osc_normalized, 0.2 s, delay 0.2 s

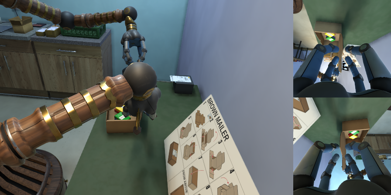R 752 -211 1019, 11 66 -74, -60 64 48, 36, tips 0 -28 179, 27 0 179, 0 28 178, -28 0 179. L 767 175 1020, 7 -67 -74, 65 60 -47, 36, tips 0 28 179, 27 0 179, 0 -28 179, -28 0 179. Base. Camera 667 -807 1453, 15 82 -55, 99 -13 6

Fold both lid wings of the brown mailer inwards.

[0.014, 0.081, -0.093, -0.002, -0.008, 0.000, 0.63, 0.000, 0.000, 0.000, 0.000, 0.000, 0.000, 0.000, 0.000, 0.000, 0.000, 0.000, 0.000, 0.003, -0.088, -0.094, 0.000, -0.010, 0.017, 0.63, 0.000, 0.000, 0.000, 0.000, 0.000, 0.000, 0.000, 0.000, 0.000, 0.000, 0.000, 0.000, 0.000, 0.000, 0.000]
